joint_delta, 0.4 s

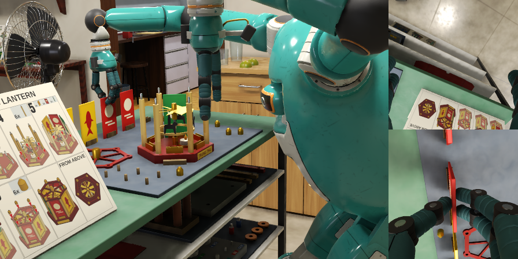R joints 112 69 -79 65 102 -93 -128, 613 -342 128, -5 3 -100, -86 50 6, 2, tips 0 -9 146, 12 9 147, -12 9 147. L joints 141 115 -84 129 -60 105 131, 327 354 254, 0 1 -100, 11 99 1, 126, tips 0 75 145, 12 -74 147, -12 -74 147. Torso joints 383. Base. Camera 355 1257 445, 0 -97 -26, -100 1 -4

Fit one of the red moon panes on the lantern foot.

R517501507493501477500498t500513494i500493496m500490495 B500500500
